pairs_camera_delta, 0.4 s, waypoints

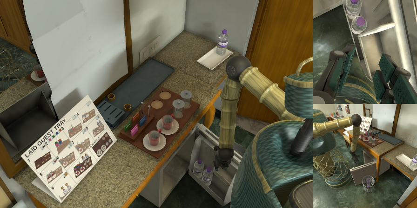R 378 364 1955, 6 46 89, 98 -18 3, 41. Base. Camera 2178, 0 -68 -74

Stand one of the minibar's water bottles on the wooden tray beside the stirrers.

position x=-22 y=+19 z=+27 rotation rx=+9.2 ry=+12.4 rz=+9.2 | base forward=+0 left=+0 turn_left=+0.0
